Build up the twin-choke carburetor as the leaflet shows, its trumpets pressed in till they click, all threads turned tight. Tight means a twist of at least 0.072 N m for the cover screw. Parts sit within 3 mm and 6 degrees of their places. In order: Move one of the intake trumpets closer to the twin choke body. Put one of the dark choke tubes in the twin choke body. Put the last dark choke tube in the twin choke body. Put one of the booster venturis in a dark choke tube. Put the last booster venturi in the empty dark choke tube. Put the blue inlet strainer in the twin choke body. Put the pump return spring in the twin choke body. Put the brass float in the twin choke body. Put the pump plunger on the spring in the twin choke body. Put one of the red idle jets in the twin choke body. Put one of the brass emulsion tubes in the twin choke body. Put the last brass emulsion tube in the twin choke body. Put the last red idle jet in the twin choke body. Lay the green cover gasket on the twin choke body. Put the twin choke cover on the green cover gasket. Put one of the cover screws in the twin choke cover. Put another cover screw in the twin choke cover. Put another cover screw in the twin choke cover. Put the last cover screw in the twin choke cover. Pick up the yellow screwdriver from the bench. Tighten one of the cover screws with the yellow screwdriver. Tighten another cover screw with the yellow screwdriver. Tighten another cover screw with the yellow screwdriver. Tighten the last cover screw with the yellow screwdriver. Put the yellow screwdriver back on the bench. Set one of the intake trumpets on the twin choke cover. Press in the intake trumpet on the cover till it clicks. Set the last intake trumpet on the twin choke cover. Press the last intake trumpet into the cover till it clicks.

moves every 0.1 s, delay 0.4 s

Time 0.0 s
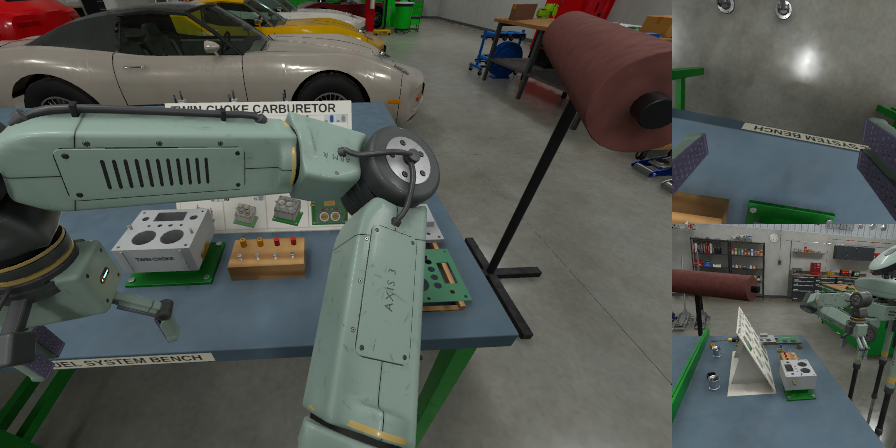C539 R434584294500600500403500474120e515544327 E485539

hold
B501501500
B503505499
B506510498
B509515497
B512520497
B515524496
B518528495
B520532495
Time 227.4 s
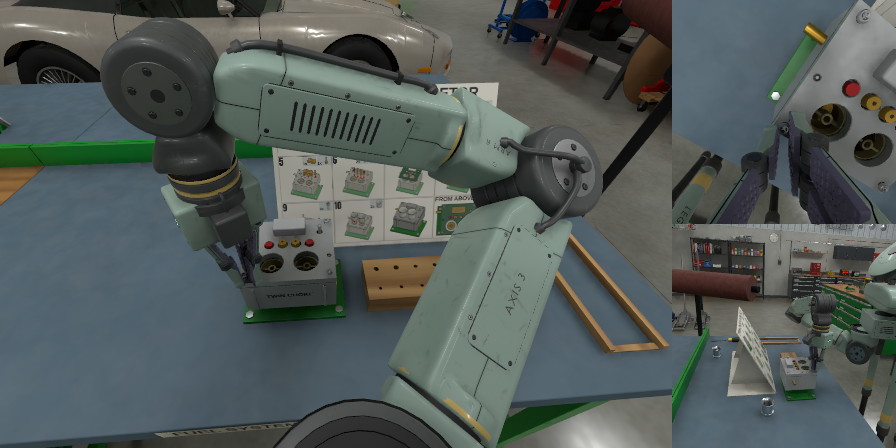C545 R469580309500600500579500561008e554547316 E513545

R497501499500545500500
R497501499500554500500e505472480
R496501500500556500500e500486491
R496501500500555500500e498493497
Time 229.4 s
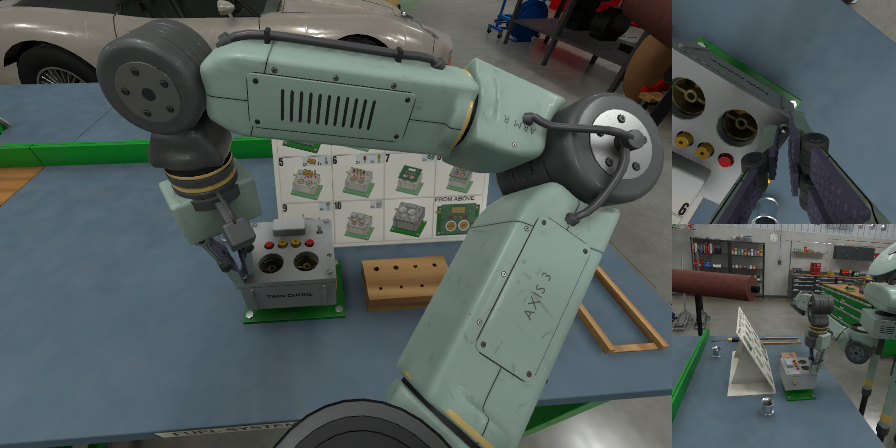C545 R467580311500600500414500448008e555537310 E513545

R502501499500556500500e503502499
R502501498501555500500e504494492
R501501498501551500500e504488488
R501501499500532500500
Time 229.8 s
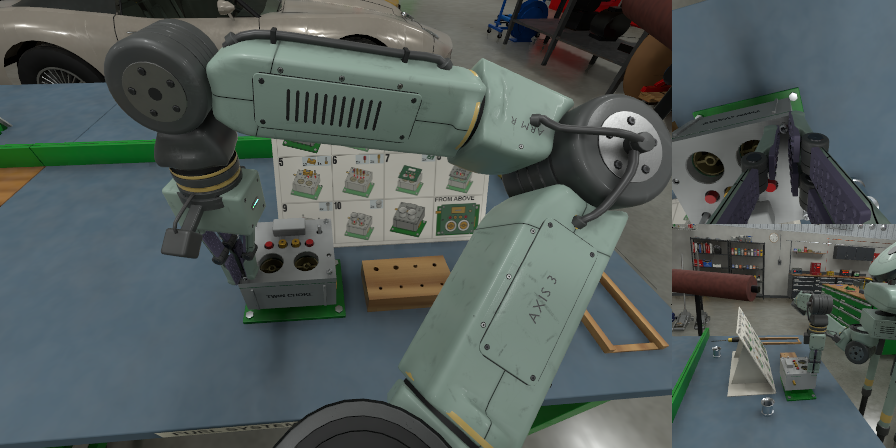C545 R468580311500600500404500527008e556537309 E513545

hold
R500501500500502500500
hold
hold
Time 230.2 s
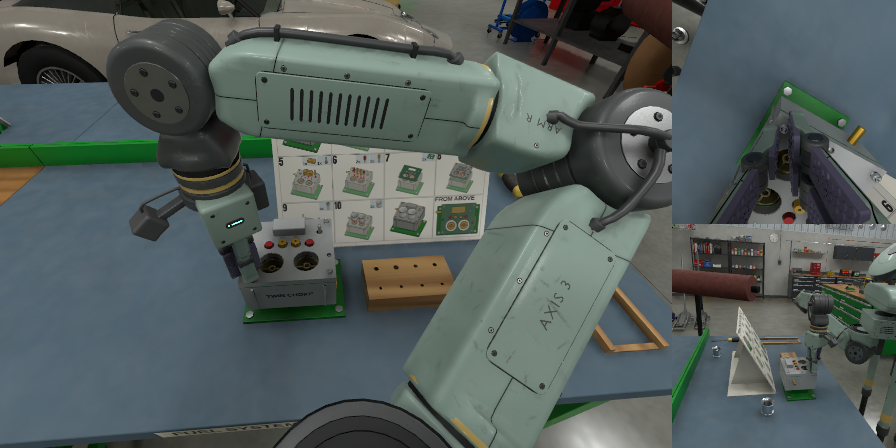C545 R469580311500600500451500587008e558534306 E513545

R499501500500499500506
hold
hold
hold
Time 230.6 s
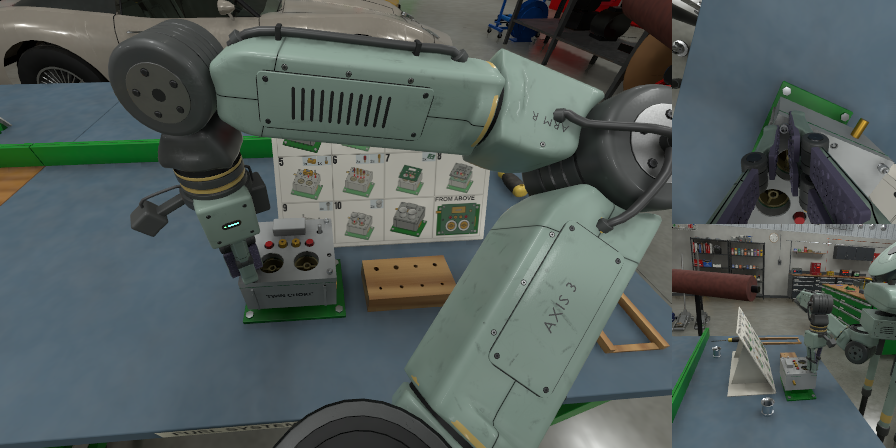C545 R469580311500600500453500588008e558534305 E513545

R501498500500500500533
R506493500500499500500
R514489500501498499500
R528489500501495499500
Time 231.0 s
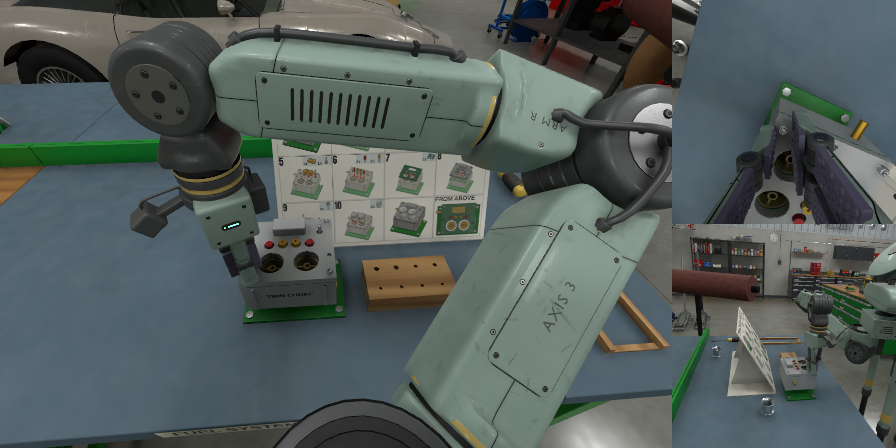C545 R469581311500600500452500588014e558534305 E513545

R541492500501493498500
R551497501501491498500
R555500501501490497500e537521465
R557500500501490497500e537513451
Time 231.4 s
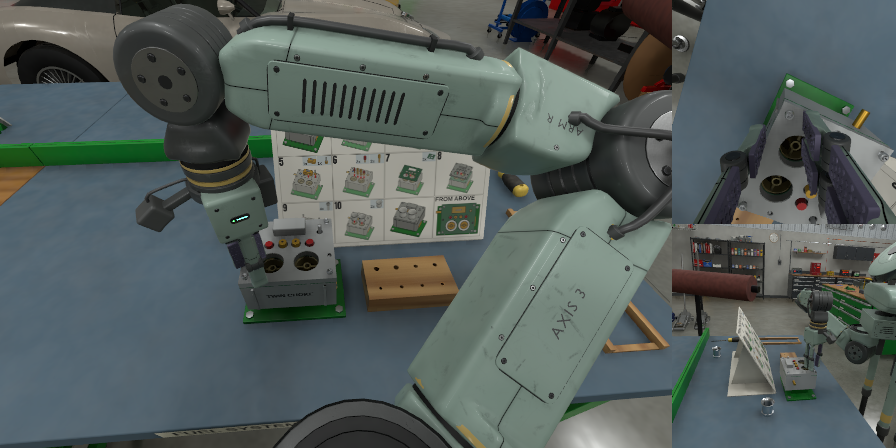C545 R475577311501600501449500586041e563536302 E513545

R557500499502491497500e532505440
R558500500502490497500e528502433
R557500500502490496500e520500433
R557500500502490497500e514501432
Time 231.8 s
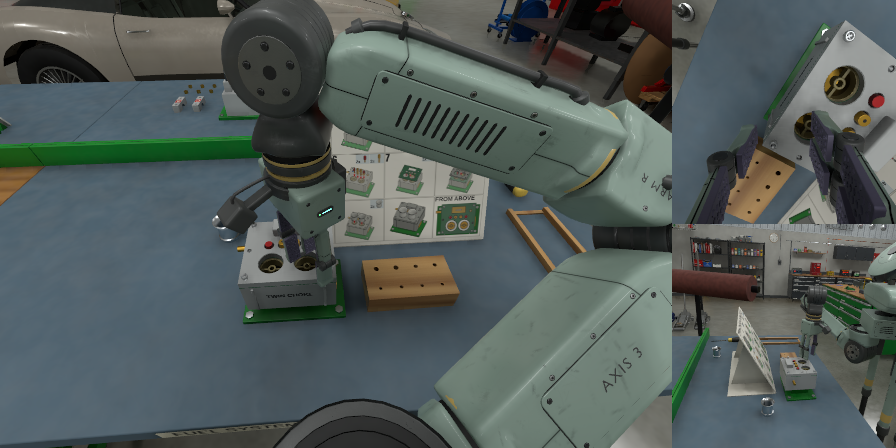C545 R498576311503600503438499578047e578545288 E513545

R557500500502490497500e508501433
R558500500502490497500e502499435
R556500501503491497500e496497440
R557500501503491497500e491494445
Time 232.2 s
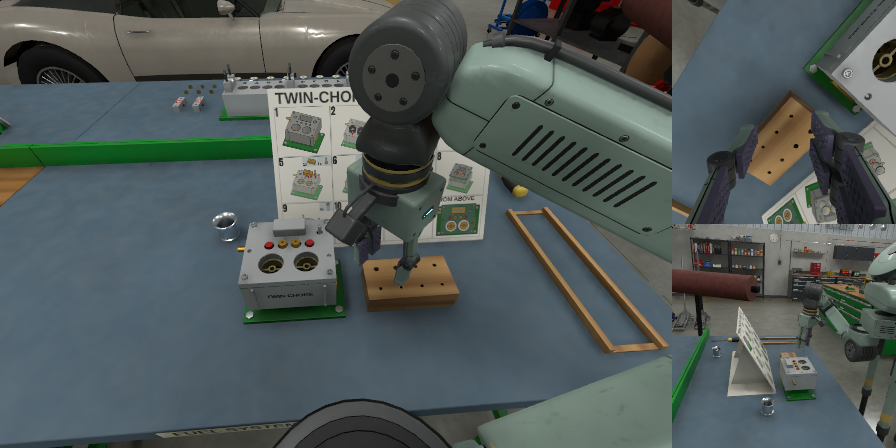C545 R522576311506600507427499568047e588547259 E513545

R557500503502491497500e493499458
R555502510503490498500e495502474
R551505519503490498500e498503489
R545507531503490498500e504506508
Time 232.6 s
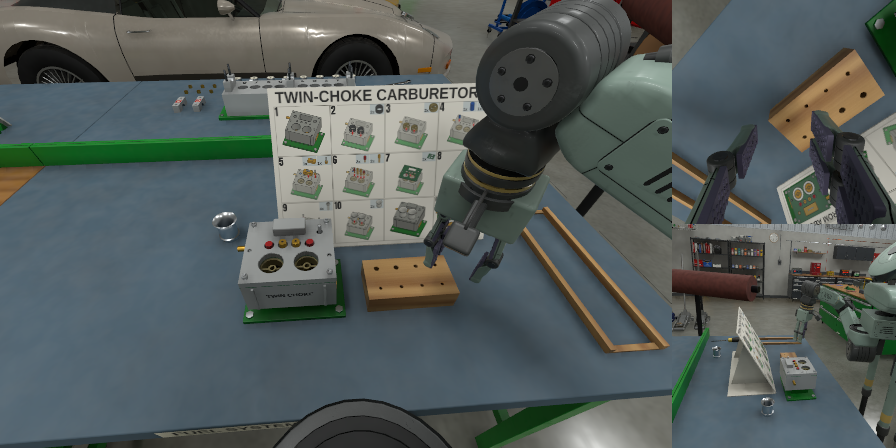C545 R547576312507599511418500557047e588546233 E513545

R536508541503491498500e508507524
R531510548503490498500e510510533
R528511550503490498500e508508536
R526511551504491498500
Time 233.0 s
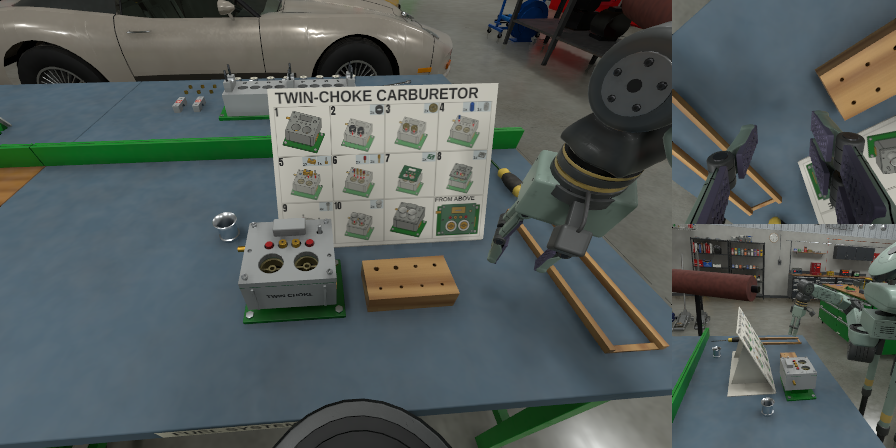C545 R566577317507599515411499547047e587547226 E513545

R525511552504491498500
R525511553504490498500e503510540
R525511552504490498500e501509539
R525511552504490498500e499509540
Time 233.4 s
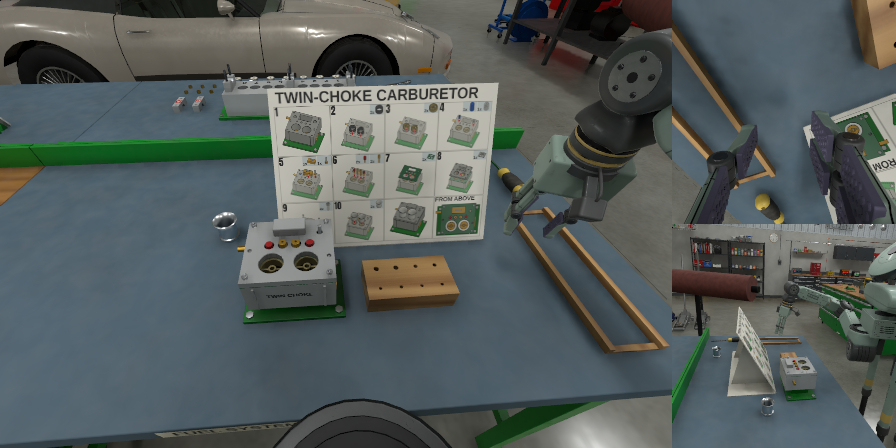C545 R581582339506598521405499532047e591552242 E513545

R524511552504490499500e497511541
R524511552504491499500
R525511553504491499500
R524511552504491499500
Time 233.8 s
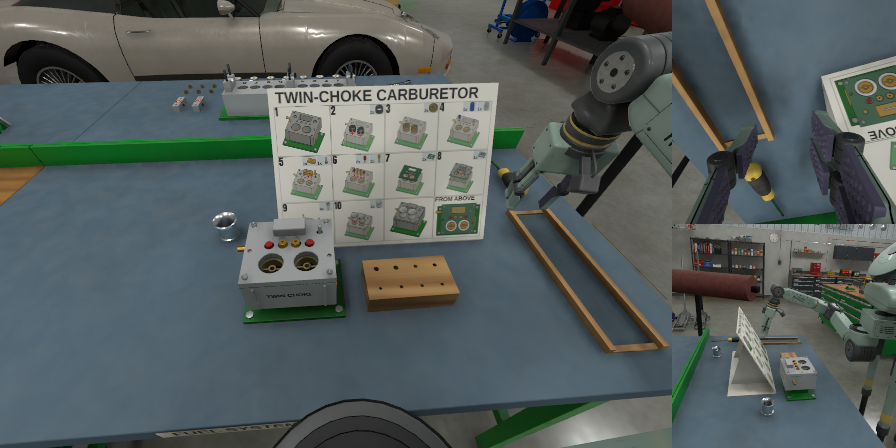C545 R592587361504597526401500517047e591556259 E513545

R523511549504491499500
R519510542504492499500
R515509535503494499500
R510507526502496499500
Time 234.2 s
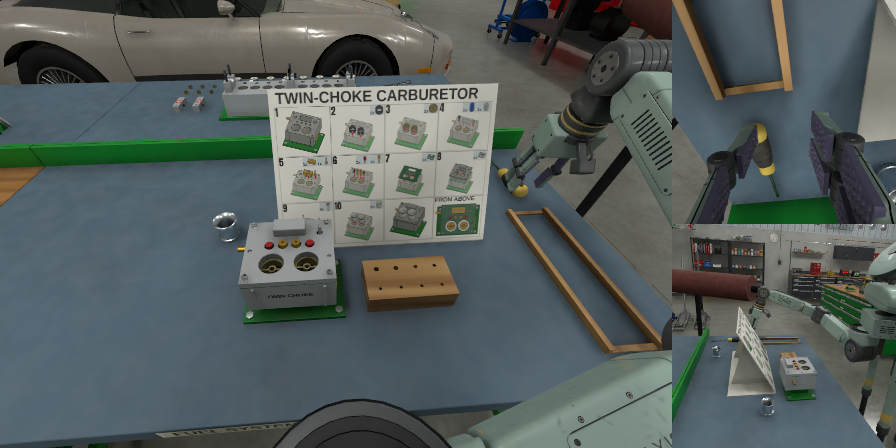C545 R602591379500596530400499505047e589560274 E513545

R505506517502497499500
R502504509
hold
hold
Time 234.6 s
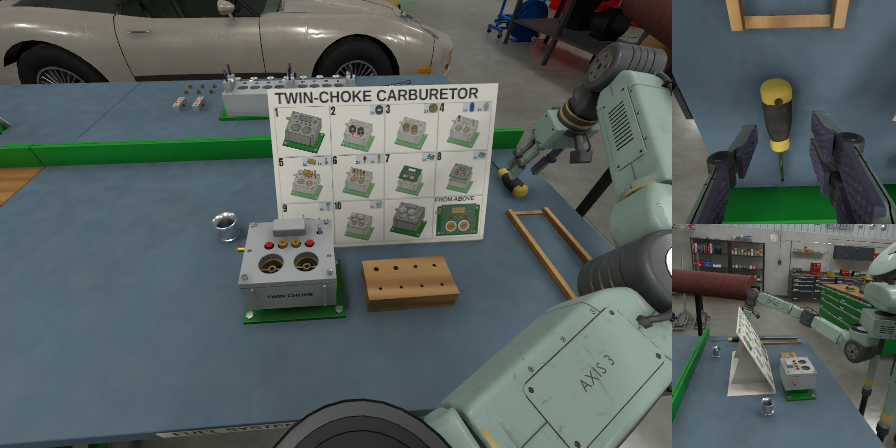C545 R610595396497594533400499493047e579563295 E513545

hold
R499504502
R499508503
R499513503
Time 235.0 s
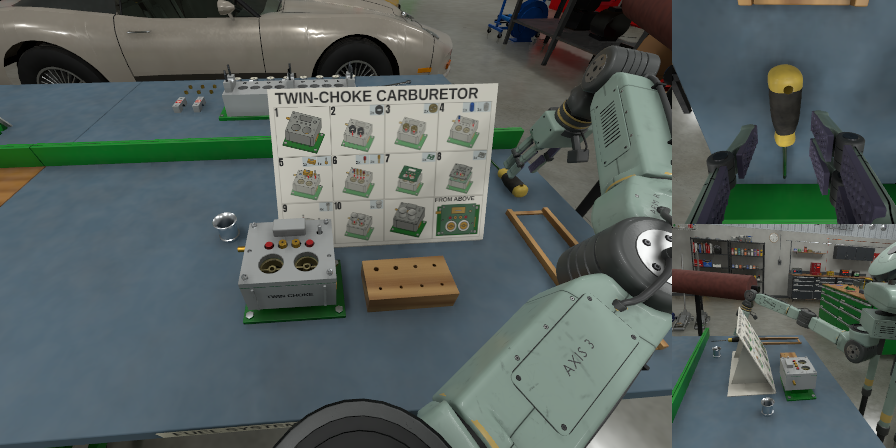C545 R611596398497594534400499492047e578563297 E513545

R500516502
R500517501
R500515500
R500512499
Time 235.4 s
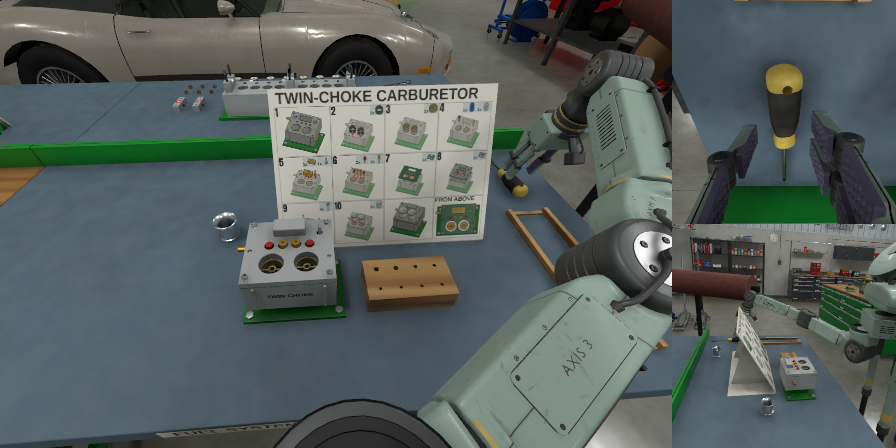C545 R611599399497594534400500492047e578565298 E513545

R500508500e502500498
R500504500e501498499
hold
hold
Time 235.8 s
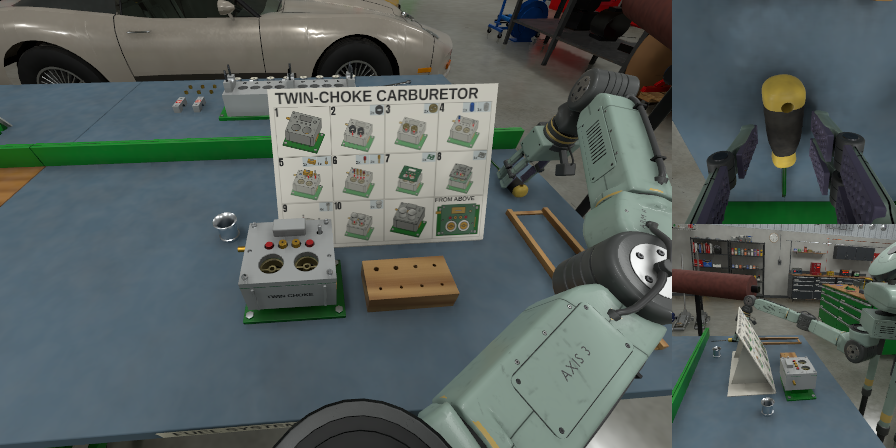C545 R611605399497594534400500492047e579568297 E513545

R500499500500500500475
hold
hold
hold
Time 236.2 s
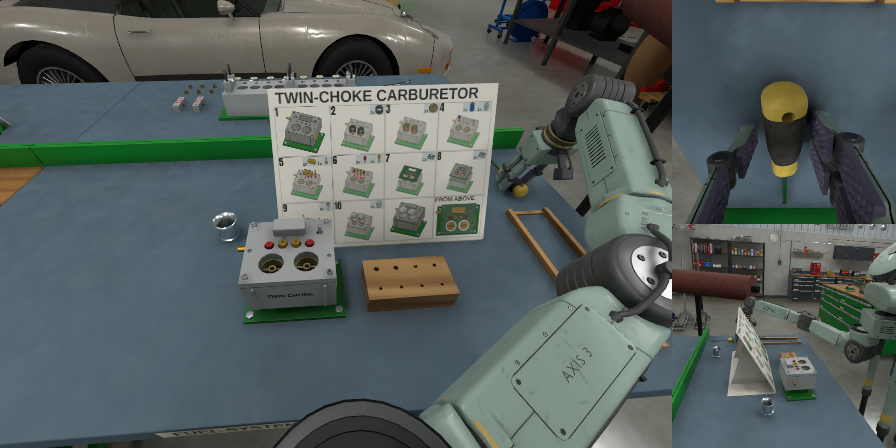C545 R611607399497594534400500492047e580568296 E513545

hold
hold
hold
hold
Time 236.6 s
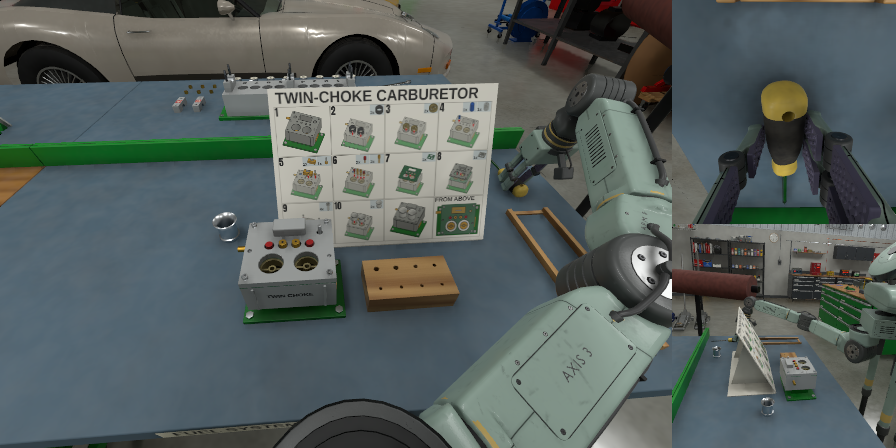C545 R611607399497594534400500492033e580568296 E513545

hold
hold
R500494500
R500488500
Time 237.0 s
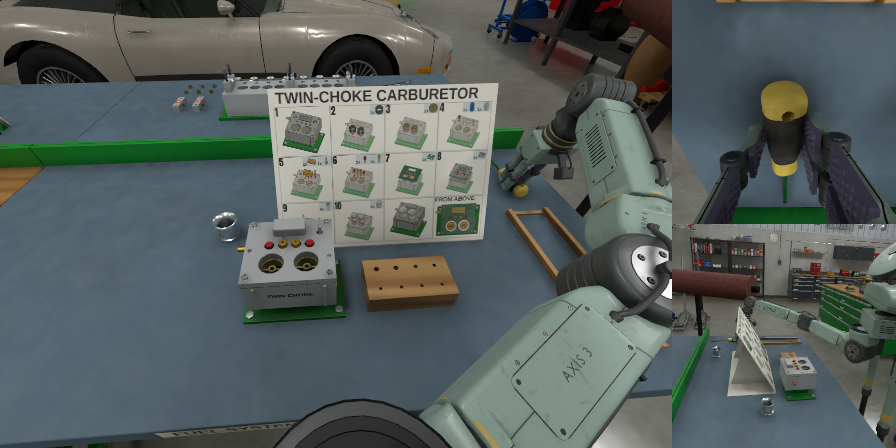C545 R611607399497594534400500492032e580568296 E513545

R499482500
R500480500
R500482500
R500487500
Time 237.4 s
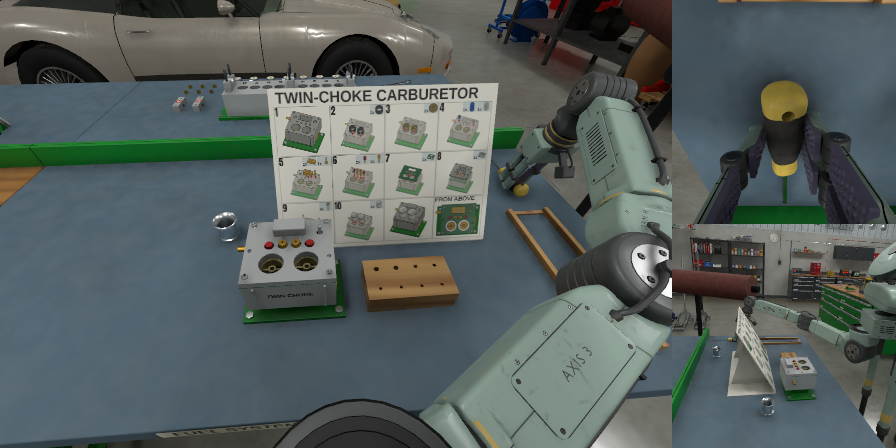C545 R611604399497594534400500492032e579567297 E513545

R500493501
hold
hold
R500500499
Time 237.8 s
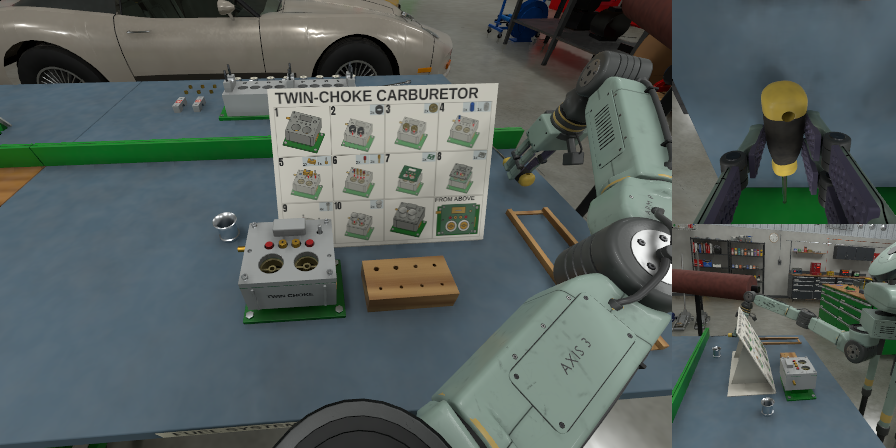C545 R611597399497594534400500492032e578563298 E513545

hold
hold
B499500500
B492499500
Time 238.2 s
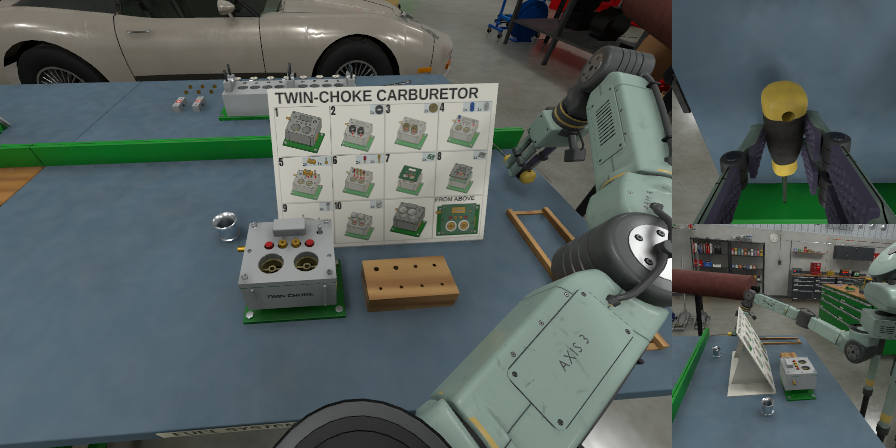C545 R611596399497594534400500492032e577563299 E513545

B479498500
R500498499 B463498500
B452498499
B444497499
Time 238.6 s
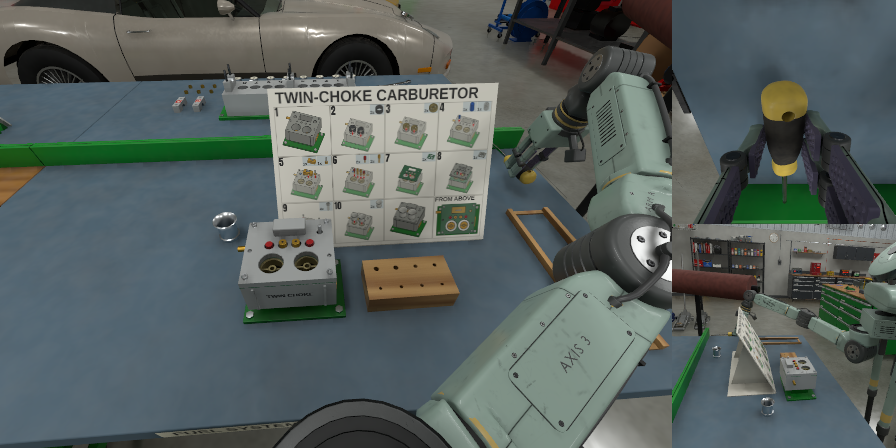C545 R611597399497594534400500492032e577563298 E513545

B442496500
B443496500
B450497500
B461498500
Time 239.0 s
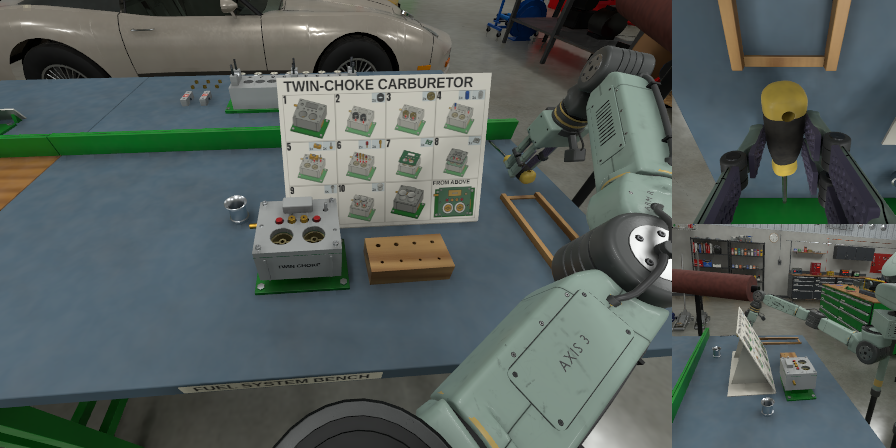C545 R611597399497594534400500492032e577563298 E513545

B475499500
hold
hold
hold
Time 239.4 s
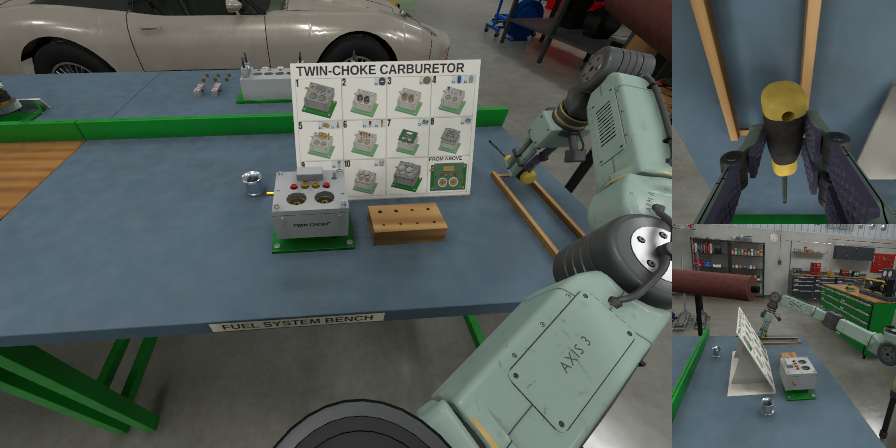C545 R611596399497594535400500492032e578563299 E513545

hold
hold
hold
hold
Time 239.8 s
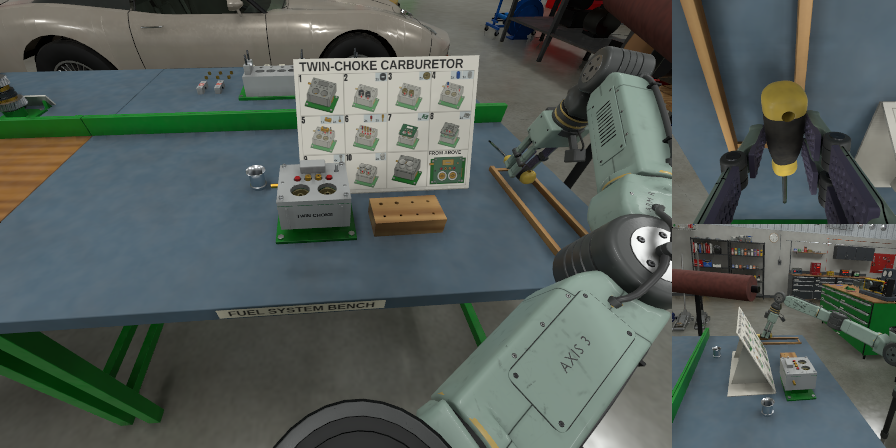C545 R611597399497594534400500492032e577563298 E513545

hold
hold
R499494494
R499487486
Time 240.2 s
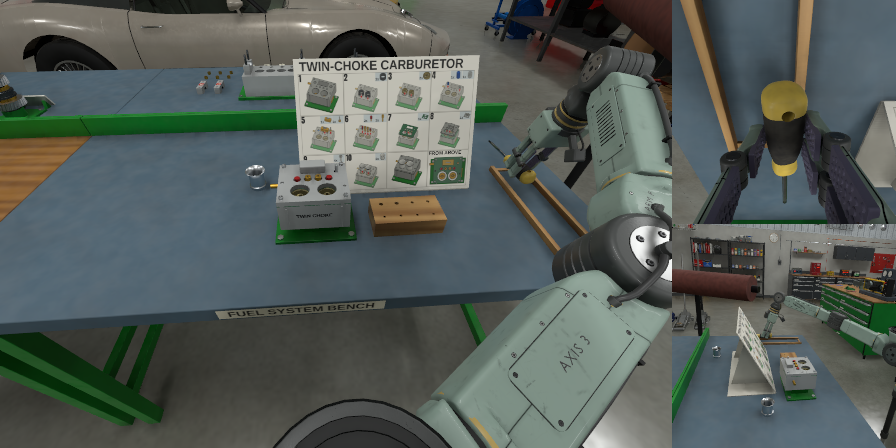C545 R611597399497594534400500492032e577563298 E513545

R499481474
R498481465500498500500
R497482461496491500500
R496484462492483500500e505488485
R493484465489476498500e499483495
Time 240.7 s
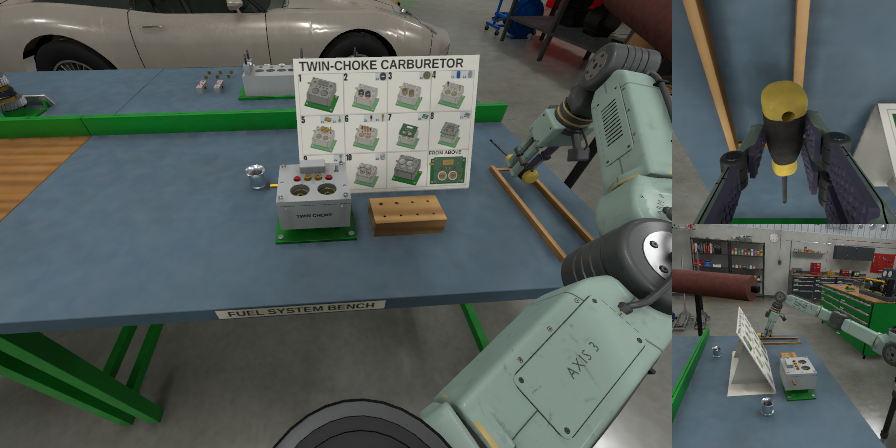C545 R610593395498594534400500493032e581562292 E513545

R491483466487471496500e495482499
R486480469487468494500
R481480474487469493500
R476479479488469491500e493477500
